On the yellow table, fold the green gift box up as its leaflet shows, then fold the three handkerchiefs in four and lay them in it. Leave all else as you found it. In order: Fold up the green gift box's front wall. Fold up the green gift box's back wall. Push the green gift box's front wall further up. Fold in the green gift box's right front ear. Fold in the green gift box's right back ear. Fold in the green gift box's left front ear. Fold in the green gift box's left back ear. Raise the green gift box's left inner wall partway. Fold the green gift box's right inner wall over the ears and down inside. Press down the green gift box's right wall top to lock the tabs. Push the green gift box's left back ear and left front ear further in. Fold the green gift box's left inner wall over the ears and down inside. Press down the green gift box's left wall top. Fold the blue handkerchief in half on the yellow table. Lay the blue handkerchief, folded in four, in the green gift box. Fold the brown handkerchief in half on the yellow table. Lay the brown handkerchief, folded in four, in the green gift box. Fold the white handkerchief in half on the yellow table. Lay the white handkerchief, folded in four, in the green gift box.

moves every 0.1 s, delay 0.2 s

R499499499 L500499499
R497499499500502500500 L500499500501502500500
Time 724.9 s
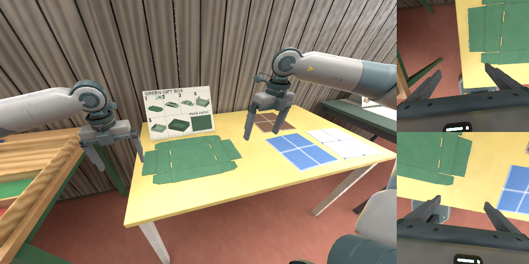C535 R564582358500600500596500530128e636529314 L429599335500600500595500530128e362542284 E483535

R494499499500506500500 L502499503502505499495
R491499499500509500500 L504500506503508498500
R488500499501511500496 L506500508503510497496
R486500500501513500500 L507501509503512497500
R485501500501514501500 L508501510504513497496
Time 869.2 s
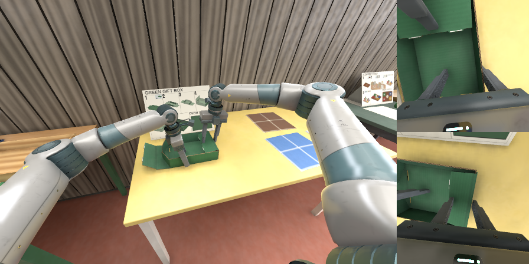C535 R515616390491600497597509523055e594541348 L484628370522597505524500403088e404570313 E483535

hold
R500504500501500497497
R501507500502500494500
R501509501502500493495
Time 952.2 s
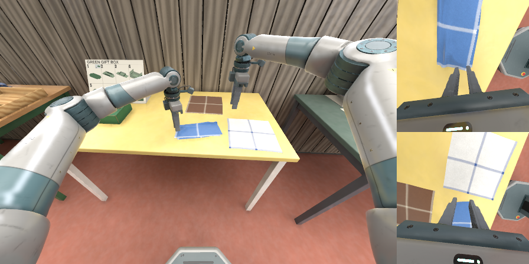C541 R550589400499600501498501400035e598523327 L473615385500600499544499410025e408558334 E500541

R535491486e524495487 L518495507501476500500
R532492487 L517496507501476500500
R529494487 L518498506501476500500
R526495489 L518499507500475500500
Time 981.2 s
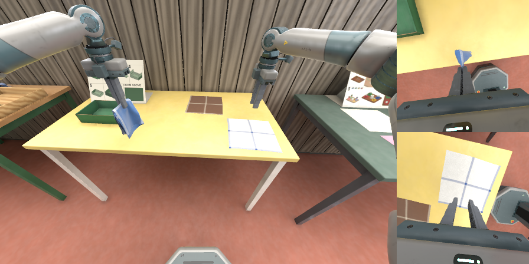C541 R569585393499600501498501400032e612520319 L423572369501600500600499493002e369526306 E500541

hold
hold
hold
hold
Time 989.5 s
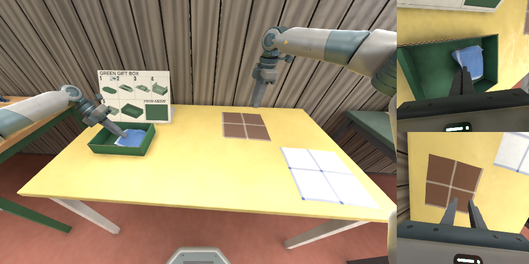C541 R569584393499600501499501400032e613520319 L405620373556583496582444494002e351561291 E500541

L488508500500500494500
L489507500499500495500
L491506500499500496500
L494503500
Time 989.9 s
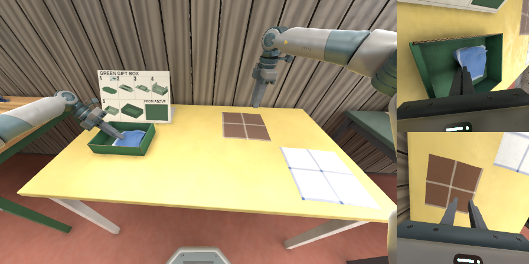C541 R569584393500600501499501400032e613520319 L401623373562578495578438494002e351564291 E500541

L497501499
hold
hold
L501499499500500500490
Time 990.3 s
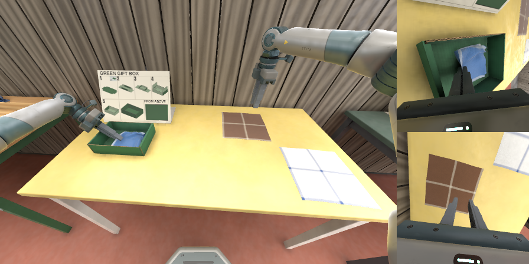C541 R569584393500600501498501400032e613520319 L399624373564577495577436494002e351565291 E500541

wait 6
L502498499
hold
hold
hold
L502497499500500500510e502498502
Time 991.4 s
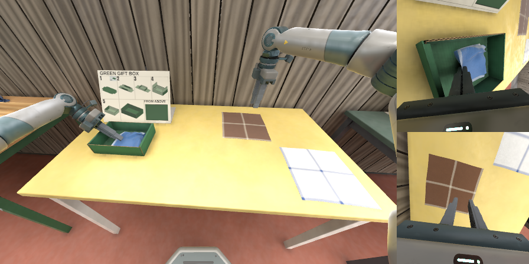C541 R569584393500600501499501400032e613520319 L399624373564577495577436495002e352565291 E500541

L504496499500500500520e502495503
L506494499e502496503
L506494499
L502492499
L497491499
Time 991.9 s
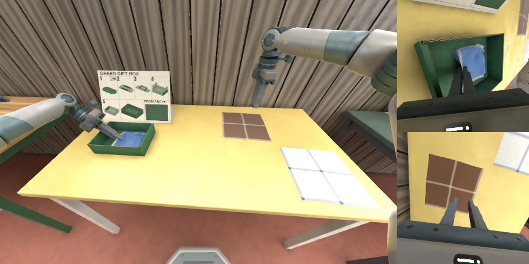C541 R569585393500600501499501400032e613520319 L401623373564577495576436494022e351564292 E500541

L492486500
L488483500
L485479500
L483477500501500501504
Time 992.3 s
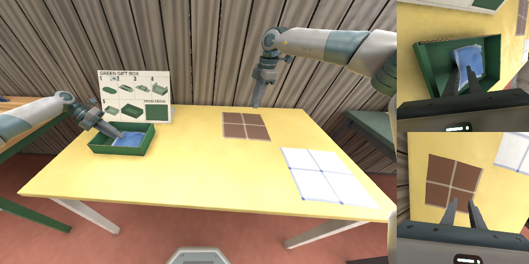C541 R569585393500600501498500400032e613520319 L399620373564577495577436495022e351562291 E500541

L485476500501500505500
L487476499501500509504
L492476499501500513500
L494476499501500515505
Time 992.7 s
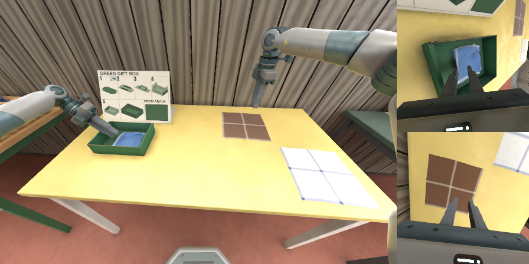C541 R569585393500600501499501400032e613520319 L394614373562578495578438494030e351559291 E500541

L495476499502500516500
L496477499502500515503
L498477498501500515500e504480505
L501477498501500515504e505480506
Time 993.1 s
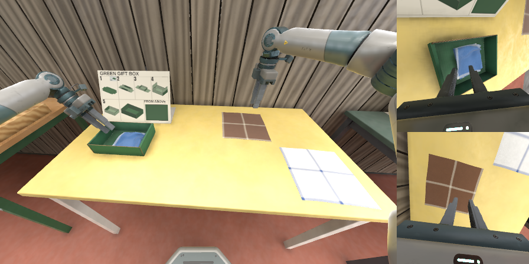C541 R569585393500600501498501400032e613520319 L392606374549587497587451493038e351553291 E500541

L506477498501500516500e507478508
L511478498501500516504e509481511
L515477498501500516500
L519477498501500515504
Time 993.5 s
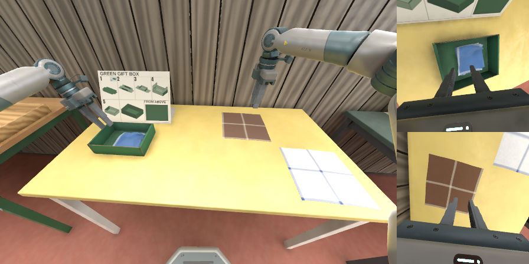C541 R569585393500600501498501400032e613520319 L392600373533594498594467493046e352547292 E500541

L523477498501500515500
L524479497501500515500
L519484498
L511491498501500506500
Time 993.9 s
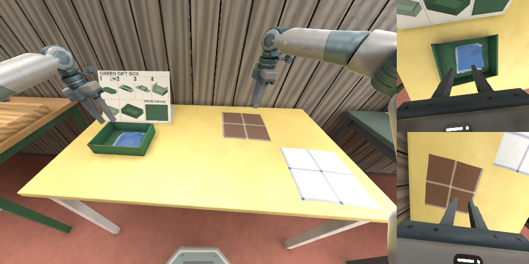C541 R569585393500600501498501400032e613520319 L398593373516599499598484493050e356541296 E500541

hold
hold
hold
hold
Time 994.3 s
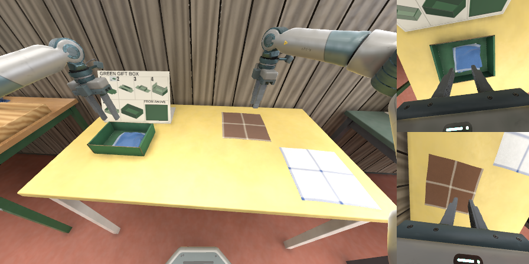C541 R569585393499600501499501400032e613520319 L401590373509600500599491493050e357539298 E500541

R498500499 L507497501500504500500
R494500499500501500503 L514495502500508501500
R490500499 L521494503500512502500
R489501499 L524493504500514502503
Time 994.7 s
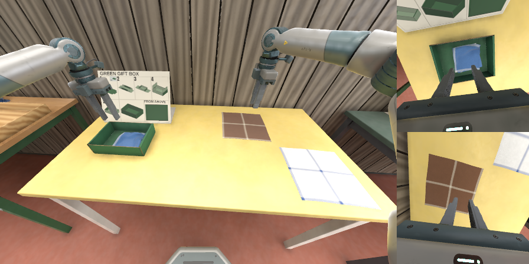C541 R569585393500600501498501400034e612520319 L403590373509600500599491489050e358539299 E500541

R488501498 L527493504501515502500
R486501498500501500503 L529493505501516502500e519493519
R485501498 L531493506501518502500e521492520
R484501499500501500503 L532493507501519502503
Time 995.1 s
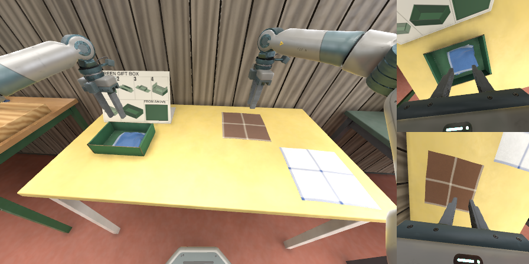C541 R565585393500600500497500400038e610520320 L411588375506600499596494473053e363537304 E500541

R484501499500501500500 L534493508501520502500
R483501499 L535494508501520502500
R482501499500502500500 L536495508501521503500
R482502499500502500505 L536496509501522503504
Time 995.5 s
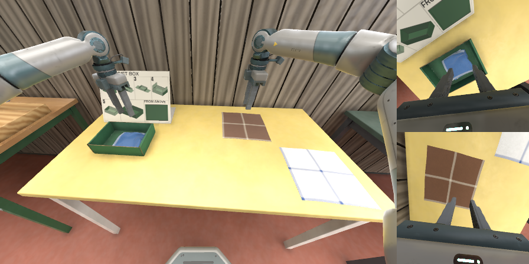C541 R559586393500600500496500400041e607520322 L421586377504600499588496453056e370535310 E500541

R482502499 L537496510501523503500
R481502499500501500503 L537497511501523502500
R481501499500501500500 L538498511501523501500e532497522
R481501499500502500503 L538499512501523501500e532497520
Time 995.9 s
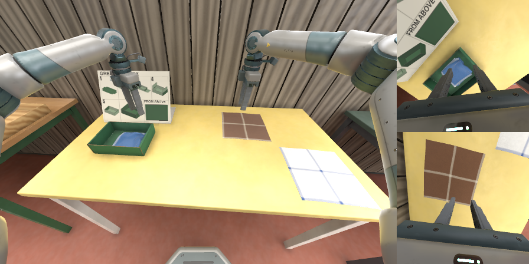C541 R553587393500600500495500400049e603520323 L433585381500600499574499432060e379534317 E500541

R480502498 L537500512501523500500e533497520
R480502498 L537500513501523500500
R481502498500501500500 L536501513500523500500
R481501499500501500505 L536501513500522500503
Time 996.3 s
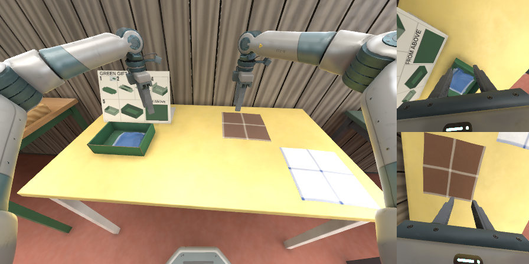C541 R547588393500600500493500400052e599520325 L445585385500600499554500416060e389532323 E500541

R481502499 L535502513500522500500
R482502499500501500500 L534503513501522500500
R482501498500502500500 L533504513501521500500
R483501498501502500504 L531504513501520500500
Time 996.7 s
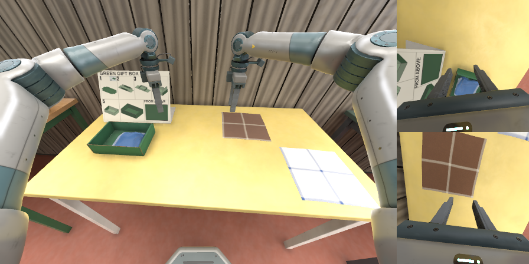C541 R541588393500600500492500400057e595520327 L456586389499600499531499405063e399533329 E500541

R484501499 L529504513501519500500
R485501499e486500505 L527504512501518500500
R485501499500501501500e485499505 L526504512500517500500
R486500499500501501504e486500505 L524505511500516500500
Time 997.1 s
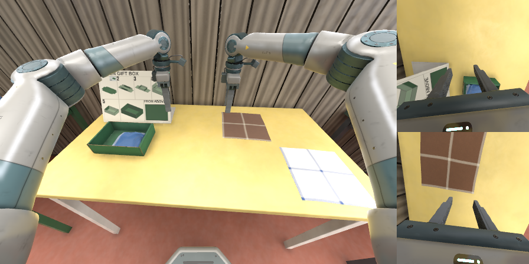C541 R535589393500600500490500400061e591520328 L466587394499600500510500400063e409534332 E500541

R488500499 L522505510500515500500
R489500499500501500500 L519504509501513500500
L513502506
hold
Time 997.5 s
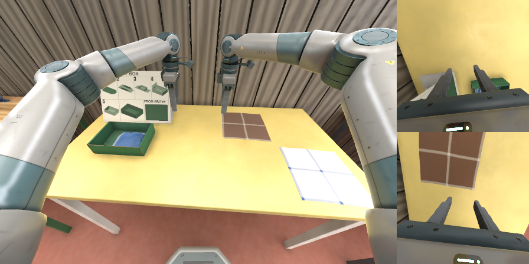C541 R531590393500600500489500401065e588519329 L473589398499600499492499400063e418535335 E500541

L502500500
L500499499500501499500
hold
L500499499
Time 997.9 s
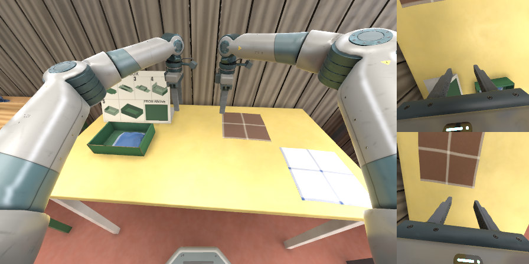C541 R530590393500600500489500401065e587519329 L475590399499600500489500401063e420536335 E500541

hold
hold
hold
R501500498
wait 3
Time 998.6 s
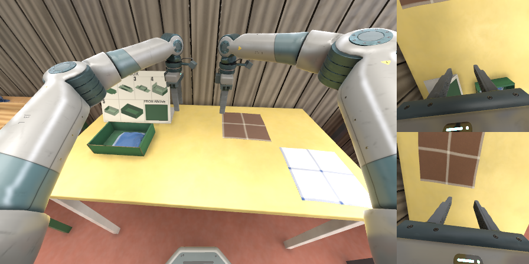C541 R530590393500600500489500401065e587520329 L475590399500600500488500401063e420536335 E500541

hold
B500497500
B501489500
B502476499
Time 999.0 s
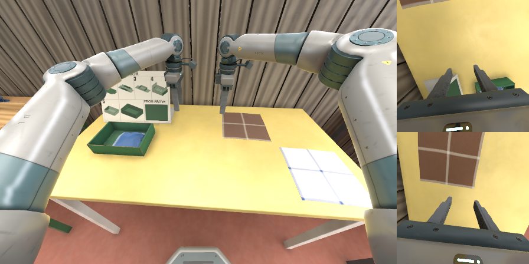C541 R530590393500600500489500401065e588520329 L475590399500600500488500401063e420536335 E500541

B504464499
B505454499
B506445498
B506440498
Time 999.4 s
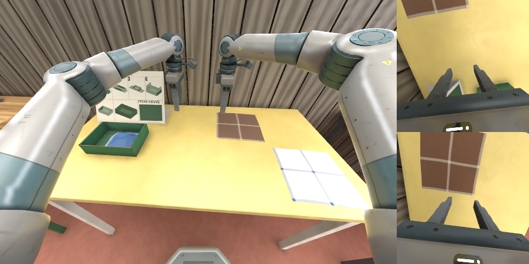C541 R531590393500600500489500401065e588520329 L476590399500600500488500401063e421536336 E500541

B506437498
B506437498
R500498499 B506438498
B505443498
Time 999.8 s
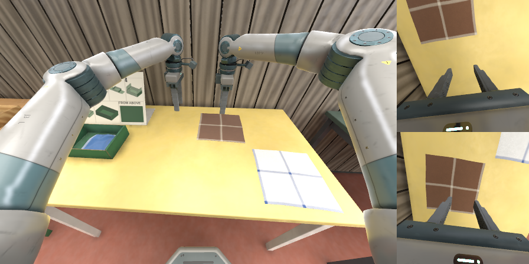C541 R530590393500600500489500401065e587520329 L475590399500600500488500401063e420536335 E500541

B505450498
B504460498
B503471499
B502483500
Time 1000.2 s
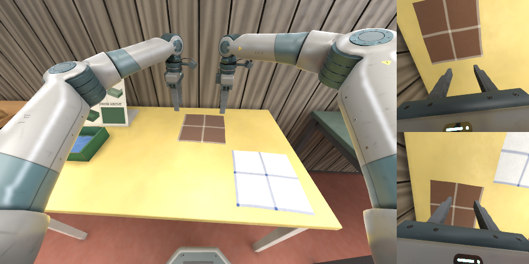C541 R530590393499600500489500401065e586520329 L475590399499600500488499401063e418536335 E500541

hold
hold
hold
hold
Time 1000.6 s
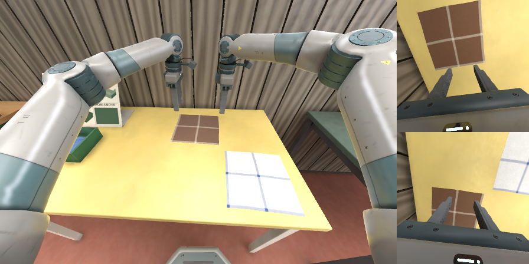C541 R530590393500600500489500401065e587520329 L475590399500600500488500401063e419536335 E500541

hold
hold
hold
hold
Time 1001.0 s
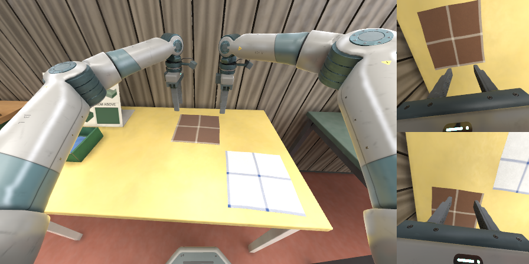C541 R530590393500600500489500401065e587520329 L475590399500600500488500401063e419536335 E500541

R497505501 L499505500
R495511503 L498512503
R493519506 L498519505
R491523507 L497523506500499500500
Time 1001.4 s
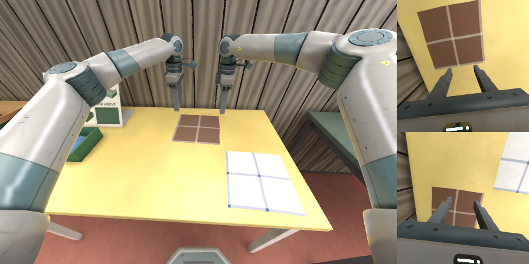C541 R530591394500600500489500401065e587521330 L475591399500600500488500401063e420537336 E500541

R490526507500499500500 L497527506
R490528507 L497529506501499500503
R491530506 L497531506
R492532506 L498532505
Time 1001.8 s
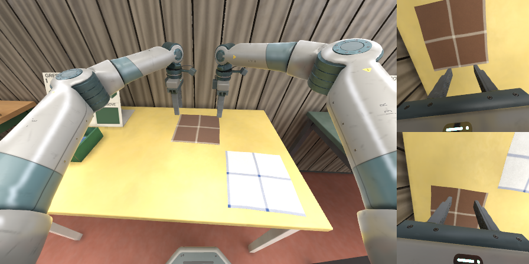C541 R527599396500600500489500401065e583525332 L474600401500600500489500401067e420542336 E500541

R493532505 L498533504500499500500
R495533503501499500500 L498533503e503517501
R497532502 L499533501
R499532501 L500532500
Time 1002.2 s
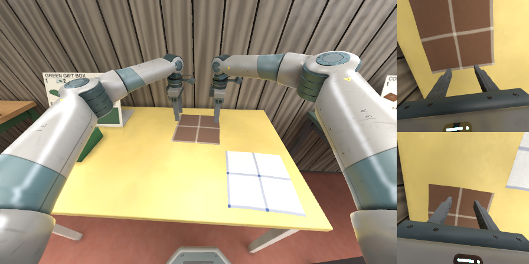C541 R525610398500600500490500401065e581532334 L473610403500600500490500401066e420548337 E500541

R499530500 L500530499
R500529499 L500528499
R500525499 L500525499
R500522498 L500521499
